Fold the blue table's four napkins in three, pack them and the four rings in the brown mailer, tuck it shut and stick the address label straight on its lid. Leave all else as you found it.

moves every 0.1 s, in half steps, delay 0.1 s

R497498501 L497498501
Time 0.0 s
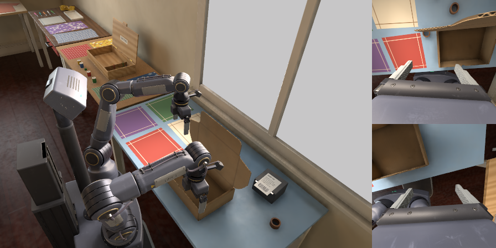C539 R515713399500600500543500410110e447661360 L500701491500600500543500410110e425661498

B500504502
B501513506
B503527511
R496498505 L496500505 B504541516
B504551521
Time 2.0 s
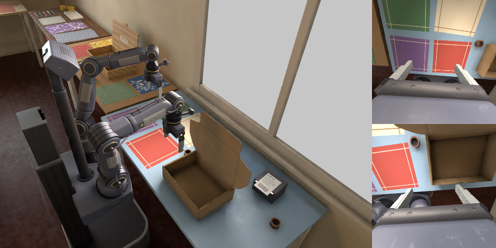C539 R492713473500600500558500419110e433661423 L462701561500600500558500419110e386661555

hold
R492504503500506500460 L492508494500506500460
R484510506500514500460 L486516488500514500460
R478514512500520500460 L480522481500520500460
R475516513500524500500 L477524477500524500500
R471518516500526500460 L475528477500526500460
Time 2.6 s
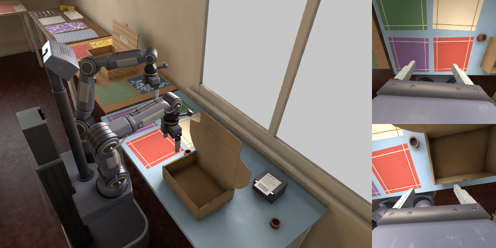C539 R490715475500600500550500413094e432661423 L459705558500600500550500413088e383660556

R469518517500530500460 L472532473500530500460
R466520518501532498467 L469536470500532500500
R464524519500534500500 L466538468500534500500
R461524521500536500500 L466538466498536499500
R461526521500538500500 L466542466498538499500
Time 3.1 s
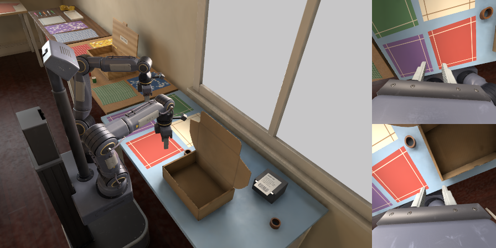C539 R482721480500600500524500403040e430661421 L452714551500600500524500403041e375659556

R461528521500538500500 L465544466500538500500
R460530522500540500500 L463546465500538500500
R460530522500540500500 L465546466500540500500
R461530521503540499500 L466548466500540500500
R464532519503540499500 L466548466500540500500
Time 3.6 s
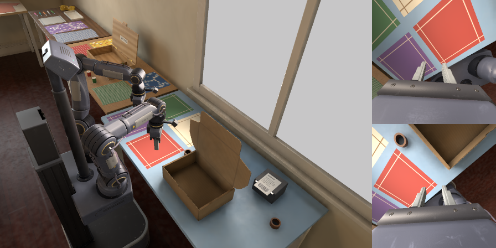C539 R471730486500600500485500401040e429662420 L443728542500600500485500401041e367658557

R466534518500538500500 L467548469500538500500
R466536518500538500500 L469550470500538500500
R469538517500536500500 L470550472498536499500
R472538514502536501500 L471550475498536499500
R475540513502534501500 L474550478500534500500
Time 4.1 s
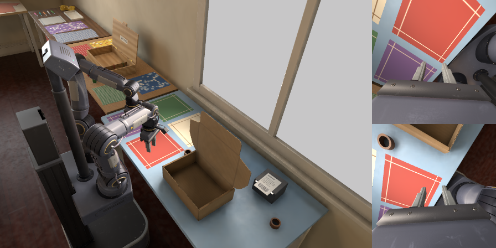C539 R464739490500600500457500410040e430661421 L436739535500600500456500410041e365658557

R480540511500532500500 L481548483500530500500
R484542508500528500500 L484548487500528500500
R486552507500528500500 L485554489500528500500
R490562504500528500500 L487560490500528500500
R490570504500528500500 L486564492500528500500
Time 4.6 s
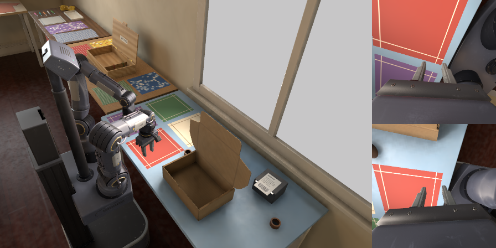C539 R459751492500600500434500425040e434661424 L432753531500600500434500425041e367659557

R490572504500526500500 L488562493500526500500
R492562503500520500500 L490550494500520500500
R495548502503516499500 L493538495500516500500
R496524500503508499500 L497520497
hold
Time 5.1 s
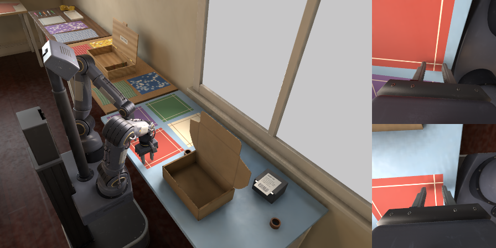C539 R458766493500600500421500439040e444660432 L430766529499600500421500439041e375659557

hold
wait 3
L497498501
R498498499
hold
L498498499
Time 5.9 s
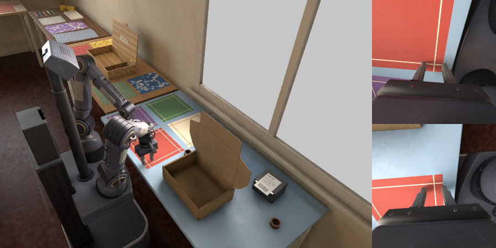C539 R457766493500600500421500439040e444660432 L430766529500600500421500439041e375659557

hold
L498500499
R500504500 L498506499
R500510500 L498510499
R498512499 L498512499
R498510499 L498510499
R498508499 L498508499
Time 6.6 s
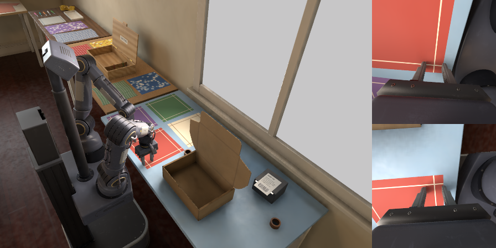C539 R458768493500600500421500439040e446661433 L429768529500600500421500439041e376659557

R498508499 L498508499
hold
R498506499 L498506499
R498504499 L498504499
R498502499
L498502499
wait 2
R498502499500500500493 L498502499500500500493
R498504499 L498504499
hold
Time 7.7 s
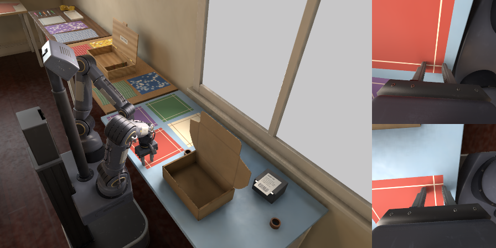C539 R457768493500600500421500439040e446661433 L429768529500600500421500439041e377659557

R498504499500500500504 L498504499500500500493
R500502500500500500493
L497504501500500500493
R500504500
R498504499500500500504 L497502501500500500493
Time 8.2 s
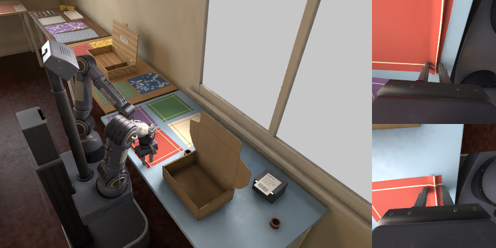C539 R458768493500600500421500439034e446661433 L430768529500600500421500439022e376659557

R498504499500500500493
L498504499500500500494
R498502499
R498502499500500500504 L498504499500500500497
R498504499500500500493
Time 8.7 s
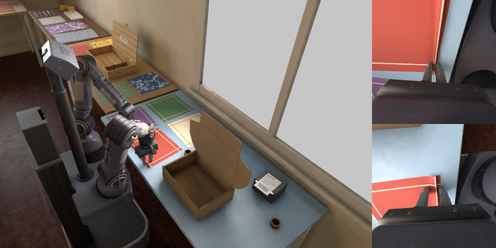C539 R457768493500600500421500439020e446661433 L430768529500600500421500439004e376659557

L498504499500500500497
R498504499500500500493
hold
R500504500500500500495 L497504501500500500504
hold
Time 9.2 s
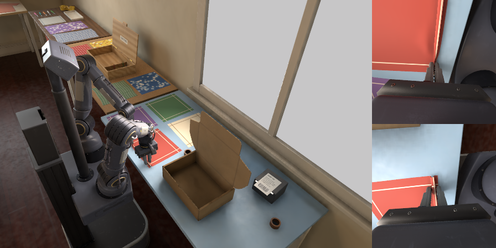C539 R457768493500600500421500439013e446661433 L430768529500600500421500439002e376659557

R498502499500500500497
hold
R499504497500498500497
hold
hold
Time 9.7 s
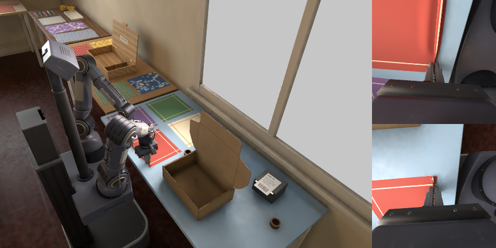C539 R457768493500600500421500439001e446661433 L430768529501600500421501439002e376659557

R498504499498500499504
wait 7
R498502499
hold
hold
R498504499
hold
hold
hold
R502498501499500502500 L501498503499500502500
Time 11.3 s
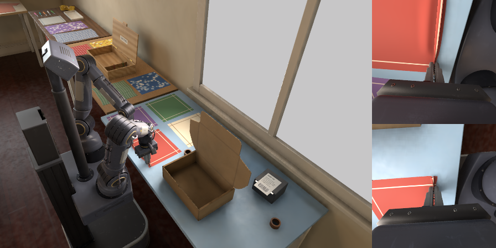C539 R457768493501600500421500439002e446661433 L430768529501600500421501439002e376659557

R504492502498500504500 L503492503498500504500
R507484505498500506500 L507484505496500505500
R507478505496500505500 L507480505496500505500
R508478508495500507500 L508480508495500507500
R510482508495500507500 L510480508494500508500
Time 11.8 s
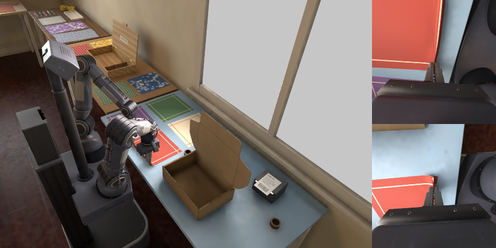C539 R459765494497600498421496439002e446661434 L431765530497600498421496439002e376660558

R511484509492500510500 L511482509494500510500
R513482510491500511500 L513484510494500510500
R514482512491500511500 L515484511491500511500
R513484510491500511500 L514484512491500511500
R513486510491500511500 L512484512491500511500
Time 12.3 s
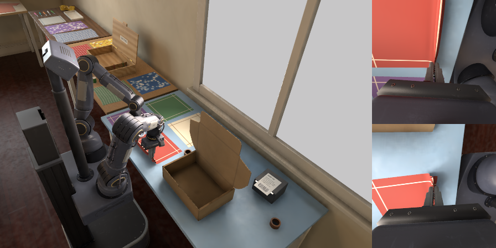C539 R463761497488599491422485440002e451661438 L435761533488599491422484440002e379661560

R511486509491500511500 L511486509491500511500
R510488508492500510500 L508490506492500510500
R507492505495500507500 L507492505495500507500
hold
R500498500
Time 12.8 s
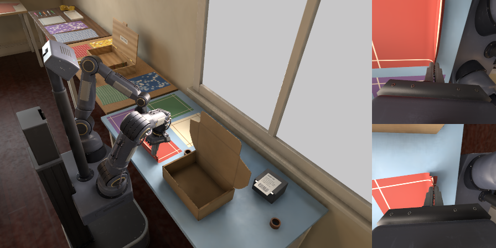C539 R465758499480597484424474441002e457663443 L438758535480597484423474441002e383663563

hold
hold
R500500500496500505500 L501500503496500505500
R503502503492500508500 L505502504494500508500
R508504508491500511500 L508502508491500511500
R508502508489500515500 L508502508489500515500
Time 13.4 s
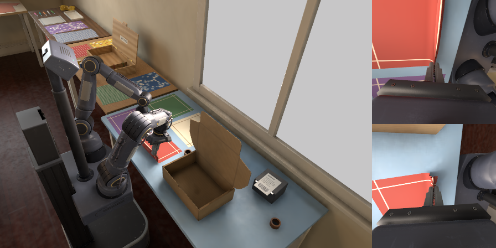C539 R466758500477596482424471441002e460664445 L438758536477596482424471442002e386663563

R510502508487500516500 L508502508487500516500
R510504508486500518500 L510504506486500518500
R510504508486500518500 L510504508486500518500
R510504506487500516500 L510506508489500517500
R508504506487500516500 L508506508489500517500
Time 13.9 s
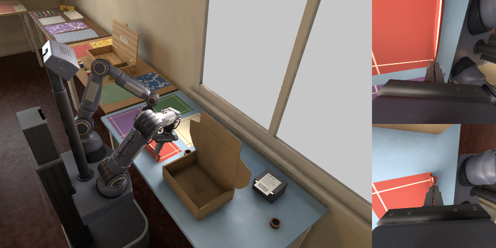C539 R469759502463589471430453446002e469669453 L441759538463589472430453446002e395668567

R507506505489500515500 L507506505487500516500
R506508507489500517500 L508508506487500516500
R506510507487500516500 L508510506487498516500
R508512506487500516500 L506512507489500515500
R507512505489500515500 L504512506490500513500
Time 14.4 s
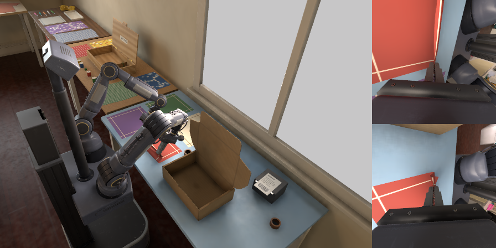C539 R471761504450577461439437453002e479677464 L443761540450577461439436453002e407677572

R505510504491500511500 L503508503491500511500
R501506503494500508500 L503506503494500508500
R499502502 L502504501496500505500
hold
hold
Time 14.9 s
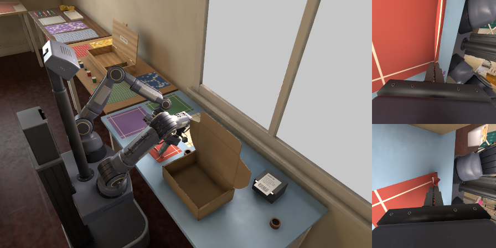C539 R473763505444571457444429457002e482681467 L445763541444571457444429457002e411681573

hold
R500496500500500500540 L499496502500500500540
R500494500500500500540 L499494502500500500540
R500492500500500500540 L500492500500500500540
R500490500498500499540 L500490500500500500540
R502490501498500499527 L502490501
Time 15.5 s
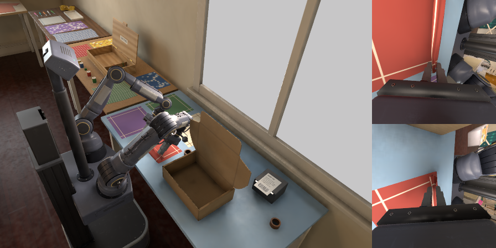C539 R473762505444571457444429457017e482681467 L445763541444570457444429457019e411681573

R501490503500500500500 L501490503
R499492502 L500492500
R500492500 L500492500
hold
hold
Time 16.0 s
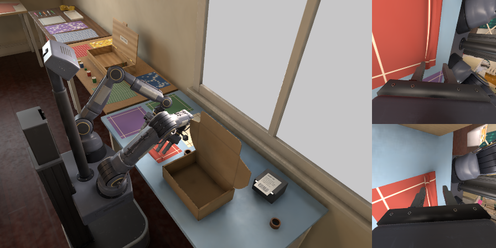C539 R473760505444571457444429457044e481680467 L445761541444570457444429457044e410680573

hold
R496500498504500495506 L496500498504500495506
R496502498506500490500e494490484 L496502498509500489500
R496502498511500485500 L496502498512500486500
R496504498514500482500 L496504498514500482500
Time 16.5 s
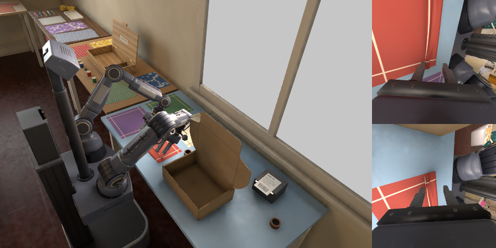C539 R473761505447574459441433455050e480679465 L445761541447575460441434454044e409679572

R496502498516500478500 L496504498515500480500
R496502498516500477500 L496502498516500477500
R496502498518500477500 L496502498519500475500
R496504498518500477500 L496502498519500475500
R496504498519500475500 L497504497518500477500
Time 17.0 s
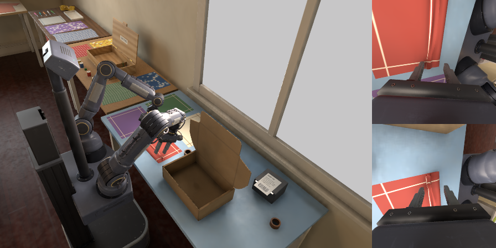C539 R473762505463588471430453446050e474672458 L445762541463588472430453446050e400672569

R498502499519500475500 L498504499516500477500
R498504499520500474500 L498506499520500474500
R498508499523500471500 L498508499521500470500
R498512499524500469500 L498510499524500469500
R498512499522500473500 L500512500522500473500
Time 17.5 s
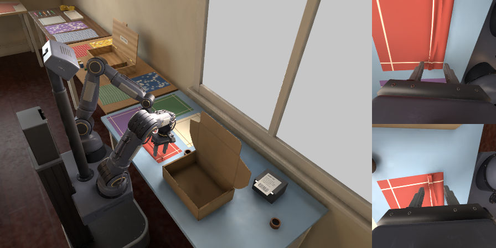C539 R472764505485598488422481440050e463665449 L444764541485598488422481440050e390665564

R498512499518500477500 L500514500518500477500
R500510500511500483500 L500512500511500483500
R505508504506500492500 L503508503506500492500
R511508509 L510506508
R517506511 L514504512
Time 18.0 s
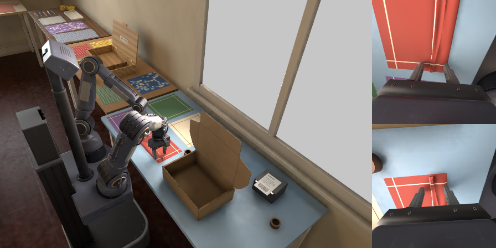C539 R473767505500600500421500439050e457663443 L445767541500600500421500439050e385662560

R516504513 L516504513
R516500513 L516502513
R516500513 L516500513
R517500511 L516500513501500498500
R517500511 L516500513
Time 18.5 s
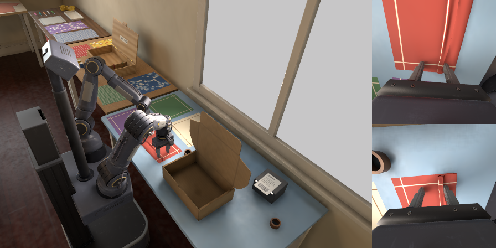C539 R478768509500600500421500439050e461664447 L450768545500600500421500439050e388664562

R514500512 L516500513
R514498512 L514498512
R514498512 L515498511
R514498512e517510507 L517498511
R516500513 L514500512
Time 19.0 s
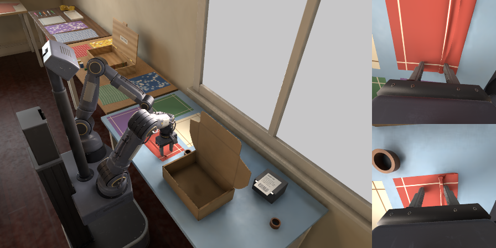C539 R482768512500600500421500439050e463665449 L454768548500600500421500439050e391665563

R517500511 L514500512
R515498511 L514498512
R513498510 L515498511
R512498512 L513500510
R511500509 L510500508
